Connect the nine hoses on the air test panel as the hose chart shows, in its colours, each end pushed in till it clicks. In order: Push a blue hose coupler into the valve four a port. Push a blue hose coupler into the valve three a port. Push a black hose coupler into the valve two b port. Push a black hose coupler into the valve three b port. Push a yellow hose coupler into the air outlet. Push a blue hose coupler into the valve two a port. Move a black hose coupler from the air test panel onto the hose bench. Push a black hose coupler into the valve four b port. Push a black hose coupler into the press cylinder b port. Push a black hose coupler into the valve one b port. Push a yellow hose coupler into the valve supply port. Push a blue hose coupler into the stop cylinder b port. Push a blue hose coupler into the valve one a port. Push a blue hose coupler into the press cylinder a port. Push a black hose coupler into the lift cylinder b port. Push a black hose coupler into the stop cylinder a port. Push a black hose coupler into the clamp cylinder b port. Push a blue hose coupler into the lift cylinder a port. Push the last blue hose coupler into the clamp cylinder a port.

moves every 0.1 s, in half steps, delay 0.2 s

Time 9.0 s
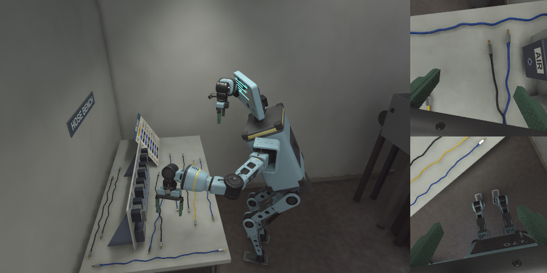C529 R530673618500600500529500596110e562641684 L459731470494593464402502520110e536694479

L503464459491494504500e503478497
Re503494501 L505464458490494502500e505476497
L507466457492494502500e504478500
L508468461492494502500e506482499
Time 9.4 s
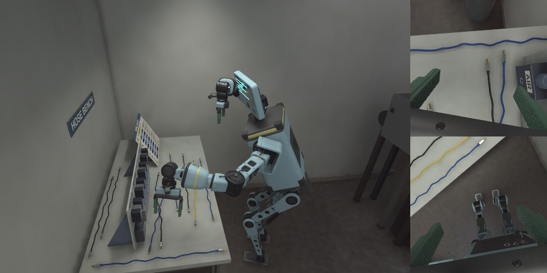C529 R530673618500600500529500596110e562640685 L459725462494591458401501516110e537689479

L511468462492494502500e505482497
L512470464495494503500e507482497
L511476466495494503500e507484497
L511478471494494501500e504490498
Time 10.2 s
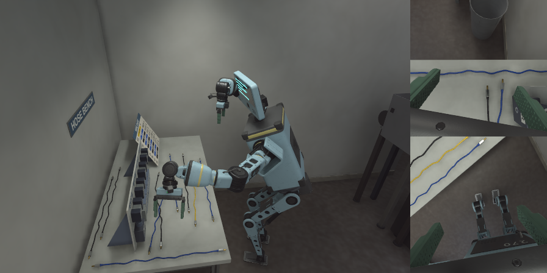C529 R530673618500600500529500596110e562641684 L463714448497587451400500508110e540682478

L503494492498498501500
hold
hold
hold
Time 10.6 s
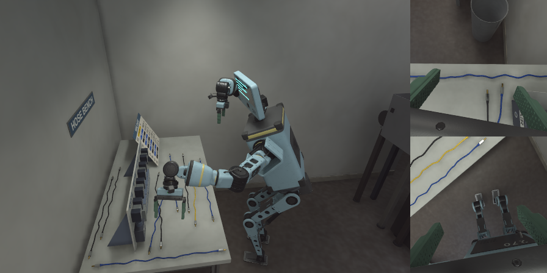C529 R530673618500600500529500596110e562641684 L464713446497587450400500507110e541682478

R502492499e489508501 L500492500e502496499
R502478499501500502500e479510498 L501478502e500490500
R502462499e480498496 L501462502501500502500e500480500
R502450499e485484491 L500450500e499470503
R504442498501500502500e492474488 L502440499501500502500e498460505
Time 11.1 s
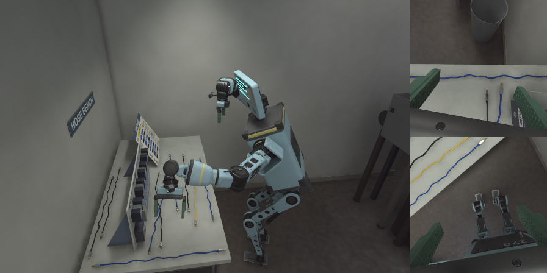C529 R530668618499600500529500596110e559641684 L464708447496587450400499507110e540680478

R502444499e499470489 L502444499e500456504
R502454499e503470492 L502454499e500458504
R502460499e506468493 L500458500e502458504
R502460499e508466494 L500460500e503456505
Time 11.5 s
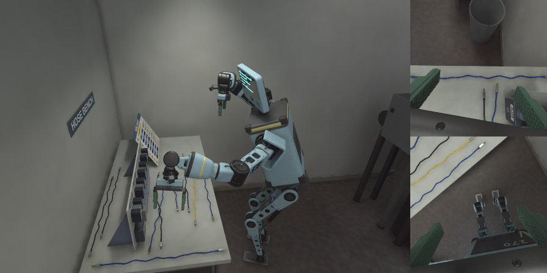C529 R531657618498600500529500596110e558635681 L465697446495587451400498507110e540671479

R502460499501500502500e510468493 L500460500e502456508
R500462500e512470492 L500462500e502458510
R498466501500500500500e514472491 L500464500e501460511
R496470502499500498500e514474491 L498472501e501464513
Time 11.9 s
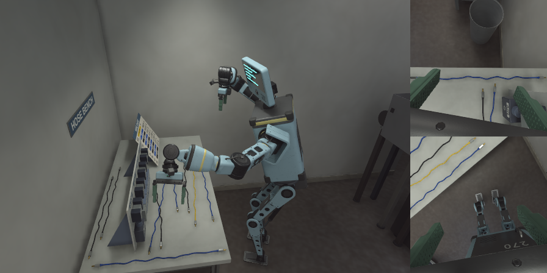C529 R531647618498600501529500596110e560627680 L465687446495587451400498507110e540661480

R494482501498500496500e516478492 L498484501499500498500e499468516
R492498502498500496500e514486496 L496500502498500496500e497478517
R492506502e506498499 L496508502e496494511
hold
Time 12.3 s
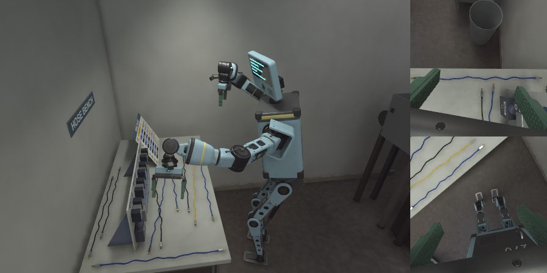C529 R530642618499600500529500596110e564622678 L464682446496587450400499506110e540654484

hold
hold
hold
B505502501
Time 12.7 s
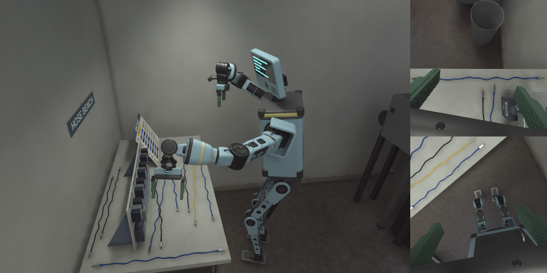C529 R529644618500600500529500596110e563623678 L464684447497587450400500507110e540655484

B516505504
B530510507
B543515509
B551518511
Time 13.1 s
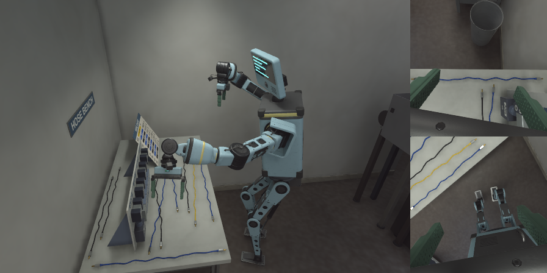C529 R527643617499600500528500596110e556623677 L462683445497587450400499506110e534655483

B555519513
B554518513
B549517511
B540514509
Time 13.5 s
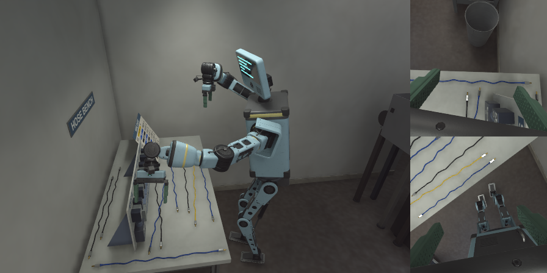C529 R497644612500600500524500597110e529623674 L440684438499587450400500502110e514655479

B528509506
B514504503
hold
hold
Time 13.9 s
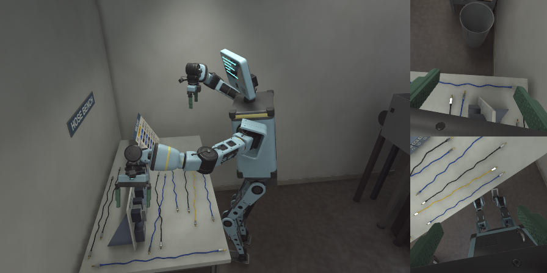C529 R482644609501600500522500597110e514623671 L429685434501587450400501500110e503655476

hold
hold
hold
hold
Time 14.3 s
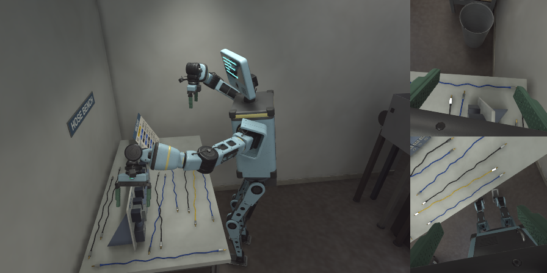C529 R485643609500600500522500597110e514623672 L431683434500587450400500500110e504655476

hold
hold
hold
R499504518e507492521 L503516505500500500460
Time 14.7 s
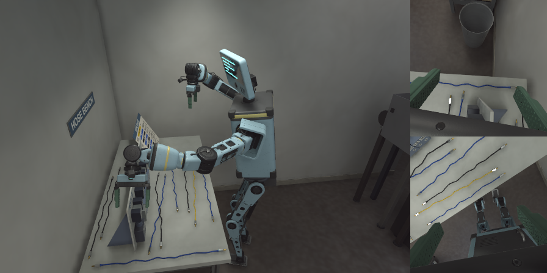C529 R484643609500600500523500597110e514623672 L430683434500587450400500500110e503655476

R503510540500498500500e515488546 L511534510500500500460
R509516573500494500500e527484578 L530554517503502501460
R513522595500492500500e543478599 L549568519505502502460
R513524611500492500500e558476607 L570572514505502502460
